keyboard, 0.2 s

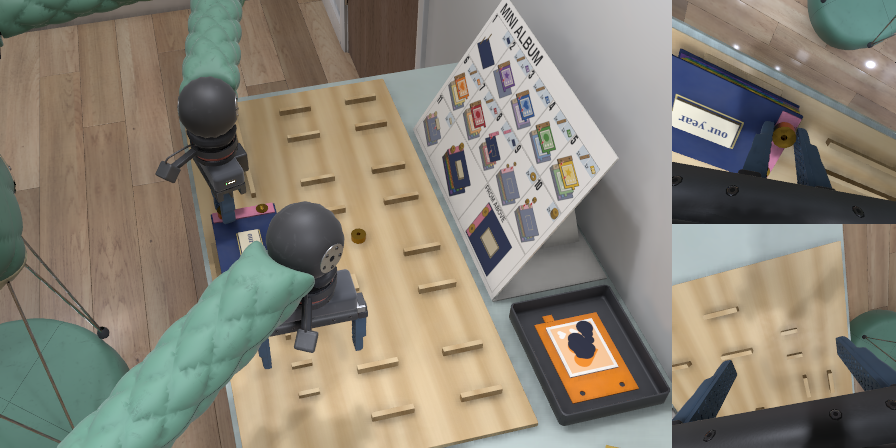R -50 933 668, 0 100 0, -97 0 -23, 110. L -200 998 990, 0 100 0, -45 0 89, 24. Camera 1065, -1 72 69, 100 2 0

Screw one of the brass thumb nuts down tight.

L> e24 x23
